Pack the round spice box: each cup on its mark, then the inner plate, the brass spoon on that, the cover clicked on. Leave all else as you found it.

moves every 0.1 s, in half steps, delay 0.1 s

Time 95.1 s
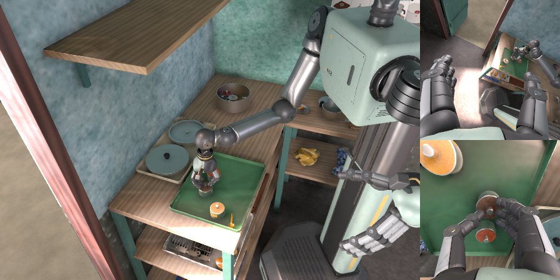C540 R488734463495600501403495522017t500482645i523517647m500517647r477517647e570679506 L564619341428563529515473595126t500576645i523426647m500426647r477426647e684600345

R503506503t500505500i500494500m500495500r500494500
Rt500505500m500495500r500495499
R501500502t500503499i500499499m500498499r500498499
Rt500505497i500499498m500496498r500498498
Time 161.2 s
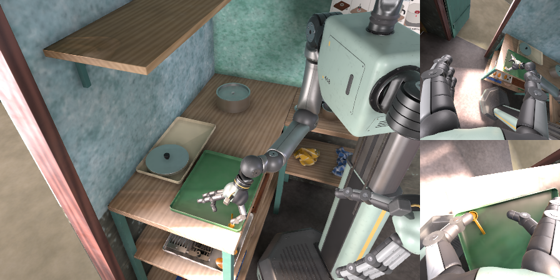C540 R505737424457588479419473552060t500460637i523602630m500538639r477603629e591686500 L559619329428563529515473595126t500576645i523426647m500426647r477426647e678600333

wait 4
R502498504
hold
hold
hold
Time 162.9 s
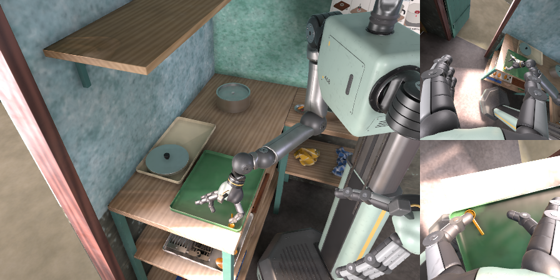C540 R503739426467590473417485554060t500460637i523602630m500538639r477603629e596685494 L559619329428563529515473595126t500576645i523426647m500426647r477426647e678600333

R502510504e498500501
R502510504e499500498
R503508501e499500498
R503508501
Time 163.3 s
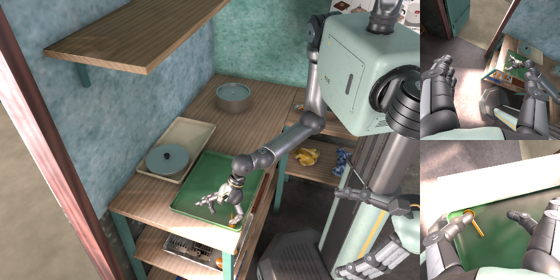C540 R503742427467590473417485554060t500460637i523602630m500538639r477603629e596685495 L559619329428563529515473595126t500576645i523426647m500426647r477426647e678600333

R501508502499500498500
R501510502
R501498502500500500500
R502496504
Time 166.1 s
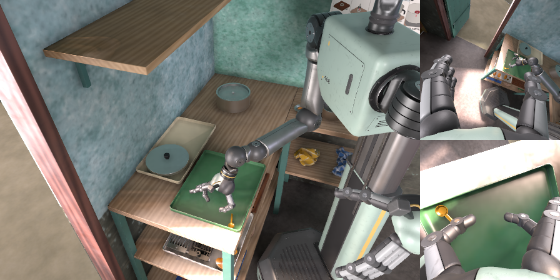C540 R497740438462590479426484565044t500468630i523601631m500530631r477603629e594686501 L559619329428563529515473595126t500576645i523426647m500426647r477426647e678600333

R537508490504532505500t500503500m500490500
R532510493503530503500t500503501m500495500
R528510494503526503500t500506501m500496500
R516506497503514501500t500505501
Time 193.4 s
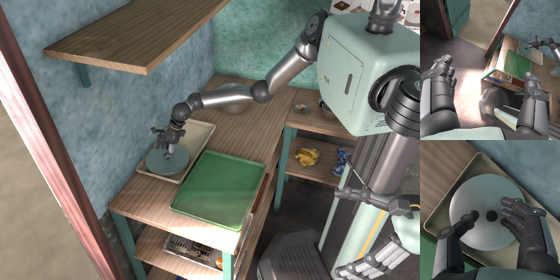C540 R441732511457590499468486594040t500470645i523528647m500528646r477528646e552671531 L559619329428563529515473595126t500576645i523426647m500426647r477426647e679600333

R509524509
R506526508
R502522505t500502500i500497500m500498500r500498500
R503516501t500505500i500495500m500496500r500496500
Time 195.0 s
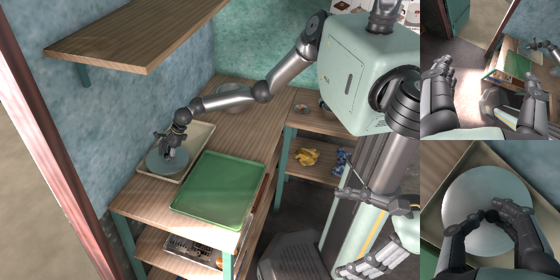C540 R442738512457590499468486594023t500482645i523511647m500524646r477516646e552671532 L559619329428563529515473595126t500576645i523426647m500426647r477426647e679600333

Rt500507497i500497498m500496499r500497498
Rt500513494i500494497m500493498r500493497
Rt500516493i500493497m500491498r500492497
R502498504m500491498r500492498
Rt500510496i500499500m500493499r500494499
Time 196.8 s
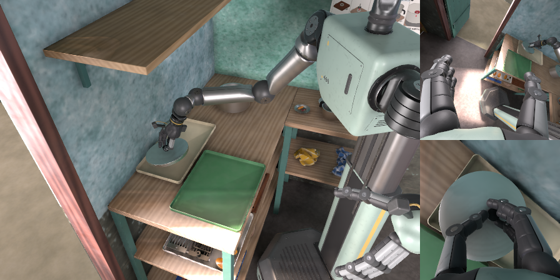C540 R443724514458591500472486595014t500488643i523503643m500520646r477514647e553672531 L558619329428563529515473595126t500576645i523426647m500426647r477426647e679600333

R554452577502518499500
R563468588502520499500
R562480586502520499500e537518495
R563490588501520497500e533516496
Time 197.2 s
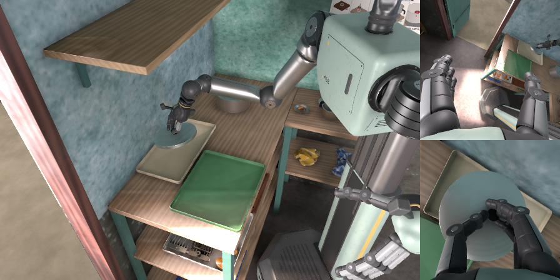C540 R456713532459591508487486598013t500489643i523501643m500520646r477515647e564678528 L559619329428563529515473595126t500576645i523426647m500426647r477426647e679600333

R563494588501520497500i500499500m500490498r500487495
R566496589501520497500
R565496587502518499500
R566496589502520499500i500499500m500490497r500486494
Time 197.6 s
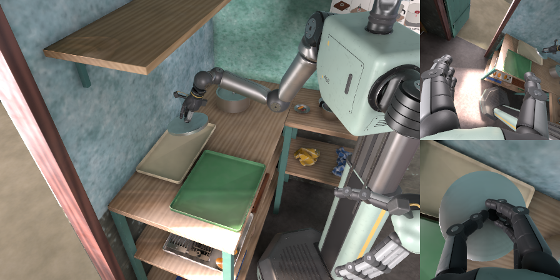C540 R467712548461591513499486599013t500489643i523501643m500520647r477515647e569680526 L559619329428563529515473595126t500576645i523426647m500426647r477426647e679600333

R562496586500520500500
R563496588501520497500
R563496588501518497500
R563496588502518499500e509500511
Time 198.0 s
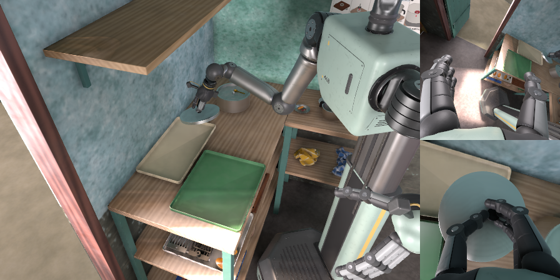C540 R483712570465592519515485598013t500489643i523500643m500520647r477514647e574682524 L559619329428563529515473595126t500576645i523426647m500426647r477426647e678600333

R565496587502520499500e509500520
R566496591502520499500
R565496587501520497500
R563496588501520497500
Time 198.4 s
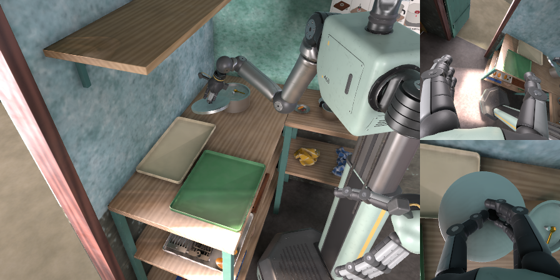C540 R495712587467591524527485595013t500489643i523500643m500520647r477514647e576682527 L559619329428563529515473595126t500576645i523426647m500426647r477426647e678600333

R562496586501520497500r500485494
R564496585500520500500
R565494587502520499500
R561496583501518497500
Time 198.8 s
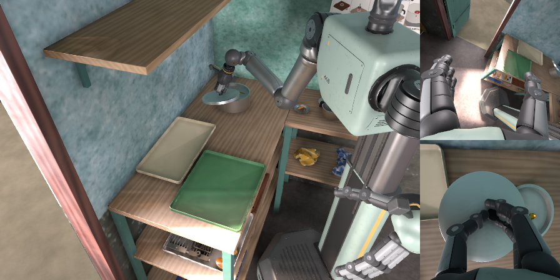C540 R509712606473592528541484590013t500489643i523500643m500520647r477514647e578681533 L558619329428563529515473595126t500576645i523426647m500426647r477426647e678600333

R560496581501518497500
R551498571500516500500e526488550
R543502558500512500500
R530506539502508499500
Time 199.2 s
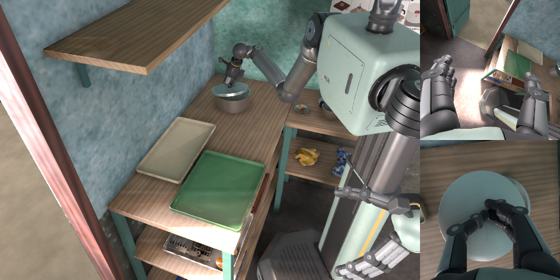C540 R521713623478592532552484584013t500489643i523500643m500520647r477514648e582678543 L559619329428563529515473595126t500576645i523426647m500426647r477426647e678600333

R520510522502508499500
R511508510t500510496m500490496r500485492
hold
hold
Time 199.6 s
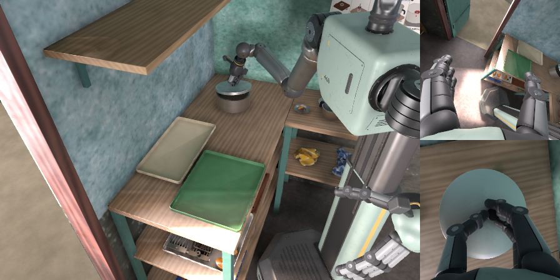C540 R525715630479592533557483581013t500489644i523500643m500520647r477514648e588677548 L559619329428563529515473595126t500576645i523426647m500426647r477426647e678600333

hold
hold
hold
R501498497
hold
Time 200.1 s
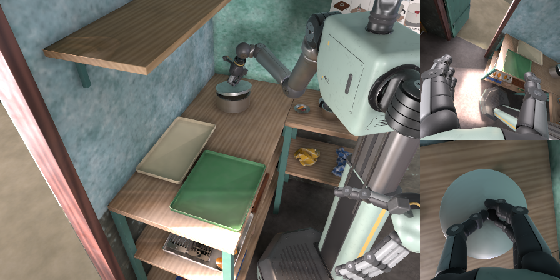C540 R525715630480592534557483581014t500488644i523500643m500520646r477514647e588677548 L559619329428563529515473595126t500576645i523426647m500426647r477426647e678600333

hold
hold
R501500497505500502500
R499502494511500504500
R500504491513500505500
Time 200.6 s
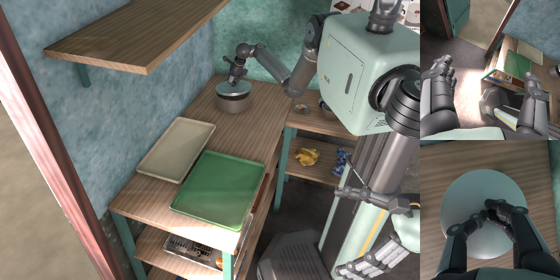C540 R525716629479591536557481580014t500488644i523500643m500520646r477514647e594677548 L558619329428563529515473595126t500576645i523426647m500426647r477426647e678600333

R500504491516500506500
R500504491515500504500
R500502491511500506500
R499500494506500504500t500510496r500484492
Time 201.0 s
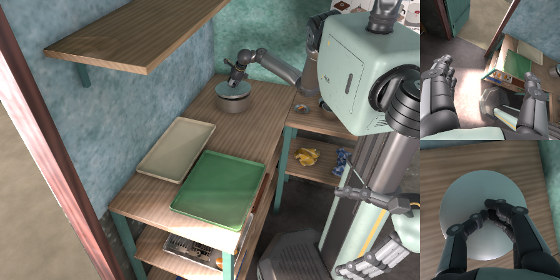C540 R525717628476586546558475578014t500488644i523500643m500519646r477514647e607676549 L559619329428563529515473595126t500576645i523426647m500426647r477426647e678600333

R501500497503500501500
R500498500503498501500
hold
R502496499
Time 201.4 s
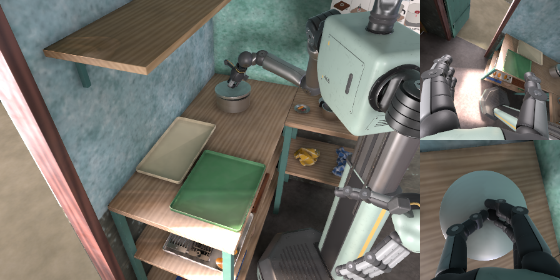C540 R525717628475584548558474577014t500488644i523500643m500519646r477514647e610675549 L559619329428563529515473595126t500576645i523426647m500426647r477426647e678600333

hold
hold
hold
R504500498504502505500
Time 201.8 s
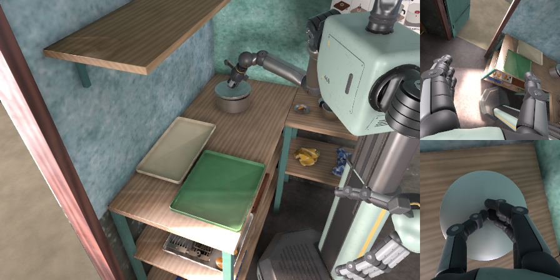C540 R525717628474584548558474577014t500488644i523500643m500519646r477514647e610675549 L559619329428563529515473595126t500576645i523426647m500426647r477426647e678600333

R506502499509502509500
R508504499
R504504498
R499508498e510494507
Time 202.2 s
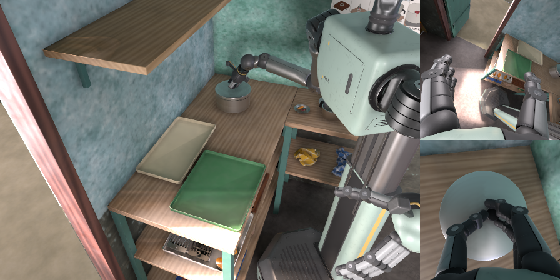C540 R526718628471581551559473576014t500488644i523500643m500519646r477514647e615674550 L559619329428563529515474595126t500576645i523426647m500426647r477426647e678600333

R500508500
R502508499
R502510499
R502510499
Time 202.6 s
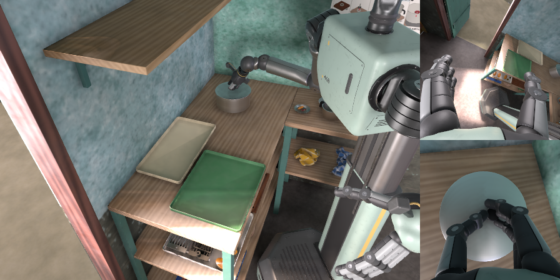C540 R526721628471581551559473576014t500488644i523500643m500519646r477514647e617673551 L559619329428563529515474595126t500576645i523426647m500426647r477426647e678600333

R502508499
hold
Rt500511496m500491498r500484492
hold
hold
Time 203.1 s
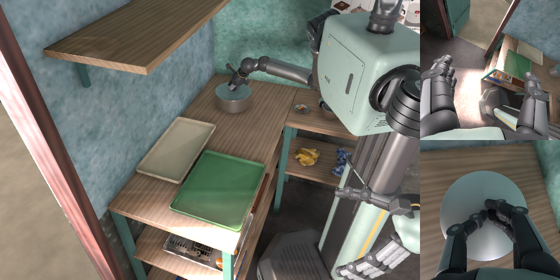C540 R526722628471581551559473576014t500488644i523500643m500519646r477513647e617672551 L559619329428563529515473595126t500576645i523426647m500426647r477426647e678600333

R500512500
R500520500
R502526499
R503532501
R501532502t500514493r500490496
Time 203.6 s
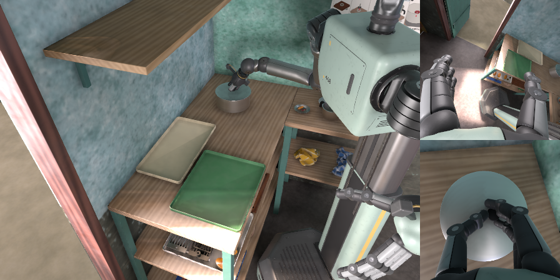C540 R526722628471580552560472575014t500488644i523500643m500520646r477513647e618672551 L559619328428563529515473595126t500576645i523426647m500426647r477426647e678600333

hold
R502522504
R503512503
R503504503
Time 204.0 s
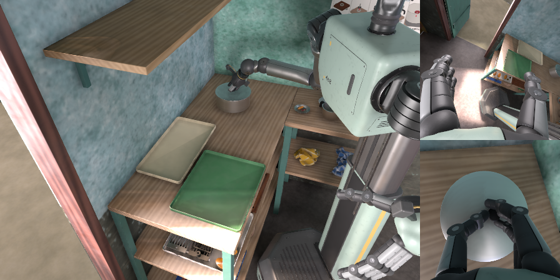C540 R526723627471580553559472575014t500490643i523500643m500521646r477514647e618672552 L559619328428563529515473595126t500576645i523426647m500426647r477426647e678600333

R503500503
R503498503
hold
hold
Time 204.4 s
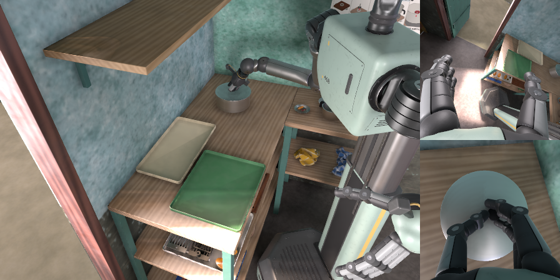C540 R526723627472581551559473576014t500489643i523500643m500521646r477514647e617673550 L559619329428563529515473595126t500576645i523426647m500426647r477426647e678600333

R502498504
R502496504
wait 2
R501498502t500507497m500495499r500495498
R501500502t500501500m500500501r500501500
Rt500499500i500501500m500501500
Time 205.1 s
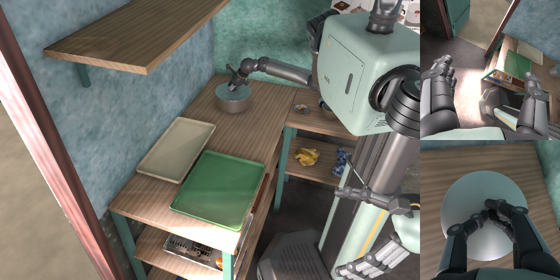C540 R526722627471581551560473576014t500489644i523500643m500521646r477513647e617673550 L559619329428563529515473595126t500576645i523426647m500426647r477426647e678600333

Rr500501500
R501500502t500499500i500502500m500502500r500501500
Ri500502500m500503500r500502500
R501498502t500495500i500506501m500507501r500507500
R501496502t500489500i500515502m500511500r500511499
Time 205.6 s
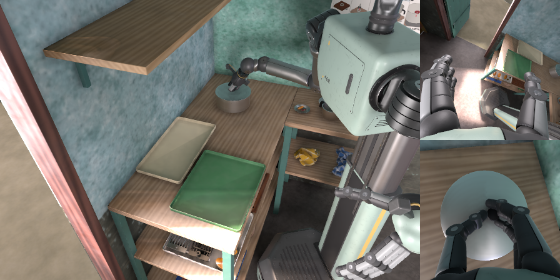C540 R526722628471581551559473576020t500486644i523503643m500523646r477516647e617673550 L559619329428563529515473595126t500576645i523426647m500426647r477426647e678600333

R500482500t500483500i500521502m500512500r500513499e501498502
R500464500t500484500i500521502m500512500r500511499
R498442496497498499500i500517501r500508500
R497430488495496498500t500494500i500511501m500504500
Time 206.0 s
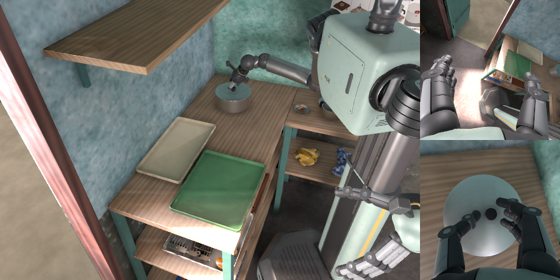C540 R526717628471581551559473576046t500472644i523522646m500535646r477528646e616673550 L559619329428563529515473595126t500576645i523426647m500426647r477426647e678600333

R495430478495494498500m500501500
R495434469492494497500m500499500e382532451
R495440465491496495500m500498500e343524442
R494450466493496494500m500497500e324510427
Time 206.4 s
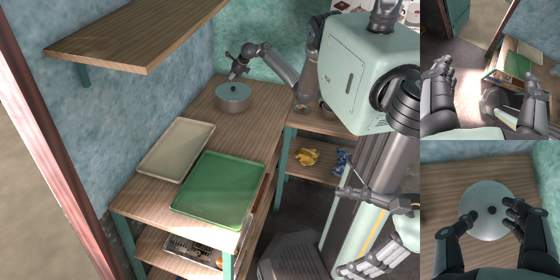C540 R525701621470584545555477580051t500468644i523530646m500537646r477531646e590681538 L559619329428563529515474595126t500576645i523426647m500426647r477426647e678600333

R493460464494496496500m500497500e333492419
R494468466494496496500m500497500e374482433
R496472471494496496500m500497500e425482454
R499482483m500496500e467492475
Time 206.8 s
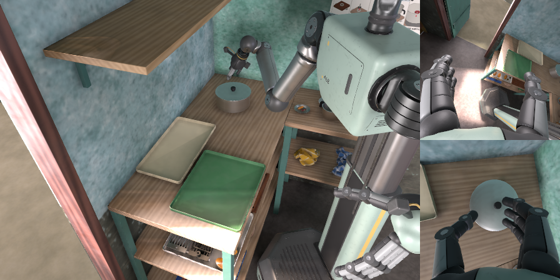C540 R523694614471586541552479582048t500468644i523530646m500534646r477531646e566679526 L558619329428563529515473595126t500576645i523426647m500426647r477426647e678600333

Rm500497500e496500491
hold
Rt500499501
hold
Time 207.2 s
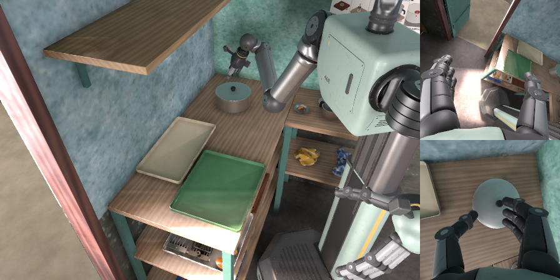C540 R523693613471587540552479583046t500468644i523530646m500531647r477531646e563678523 L559619329428563529515473595126t500576645i523426647m500426647r477426647e678600333

R500498500
hold
hold
hold
